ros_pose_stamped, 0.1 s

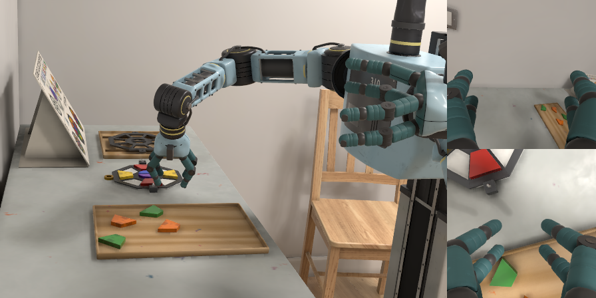R 465 -283 73, -10 -33 -94, -96 28 0, 46, tips 19 -31 131, 19 31 131, -19 31 131, -19 -31 132. L 371 425 427, 89 -45 -7, -41 -85 34, 112, tips 19 66 131, 19 -66 131, -19 -66 131, -19 66 131. Base. Camera 748 1158 585, -26 -92 -28, -97 25 7
right_pose: {position: {x: 0.4650, y: -0.2830, z: 0.0730}, orientation: {x: 0.589, y: -0.789, z: 0.105, w: 0.139}}
right_gripper: {position: 0.0459}
right_thumb: {thumb_x: 0.0185, thumb_y: -0.0310, thumb_z: 0.1309}
right_index: {index_x: 0.0186, index_y: 0.0311, index_z: 0.1309}
right_middle: {middle_x: -0.0186, middle_y: 0.0309, middle_z: 0.1312}
right_ring: {ring_x: -0.0186, ring_y: -0.0312, ring_z: 0.1315}
left_pose: {position: {x: 0.3712, y: 0.4248, z: 0.4265}, orientation: {x: 0.731, y: -0.045, z: 0.624, w: 0.272}}
left_gripper: {position: 0.1117}
left_thumb: {thumb_x: 0.0186, thumb_y: 0.0661, thumb_z: 0.1310}
left_index: {index_x: 0.0186, index_y: -0.0661, index_z: 0.1310}
left_middle: {middle_x: -0.0186, middle_y: -0.0661, middle_z: 0.1310}
left_ring: {ring_x: -0.0186, ring_y: 0.0662, ring_z: 0.1310}
base: {forward: 0.0000, left: 0.0000, turn_left: 0.000}

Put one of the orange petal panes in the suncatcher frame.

right_pose: {position: {x: 0.4741, y: -0.2161, z: 0.0705}, orientation: {x: 0.558, y: -0.812, z: 0.099, w: 0.144}}
right_gripper: {position: 0.0463}
right_index: {index_x: 0.0186, index_y: 0.0314, index_z: 0.1309}
right_middle: {middle_x: -0.0186, middle_y: 0.0312, middle_z: 0.1313}
right_ring: {ring_x: -0.0186, ring_y: -0.0314, ring_z: 0.1315}
left_pose: {position: {x: 0.3710, y: 0.4250, z: 0.4266}, orientation: {x: 0.730, y: -0.046, z: 0.625, w: 0.273}}
base: {forward: 0.0000, left: -0.0001, turn_left: 0.000}
